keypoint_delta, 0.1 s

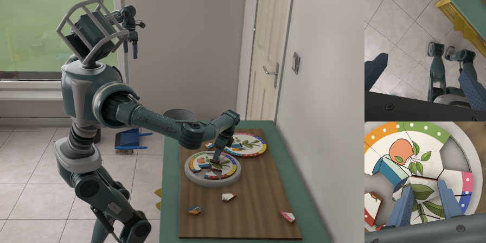R 168 959 1496, -23 97 10, 39 0 92, 38. L -259 634 1956, 1 100 -1, 50 -1 -87, 110. Base. Camera 1033, 1 47 89, 100 -1 0

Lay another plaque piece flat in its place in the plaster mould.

R500502500503500506497500494 L500500500 B500500500
